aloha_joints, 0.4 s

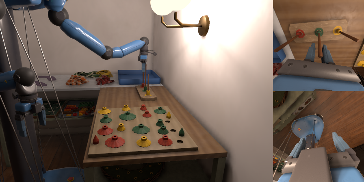R joints 5 -38 143 0 -105 0, 202 -227 891, 0 0 -100, -8 -100 0, 94. L joints 44 46 63 0 -109 142, 513 630 998, 0 0 -100, 9 -100 0, 24. Torso joints 713. Base. Camera 794 -829 1276, -22 93 -29, 97 23 1
[0.764, 0.806, 1.099, 0.002, -1.903, 2.472, 0.26, 0.088, -0.661, 2.495, -0.003, -1.837, -0.005, 1.00, 0.713, 0.000, 0.000, 0.000]

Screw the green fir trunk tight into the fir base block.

[0.747, 0.854, 1.006, 0.001, -1.861, 2.505, 0.00, 0.089, -0.662, 2.496, -0.003, -1.836, -0.006, 1.00, 0.713, 0.000, 0.000, 0.000]
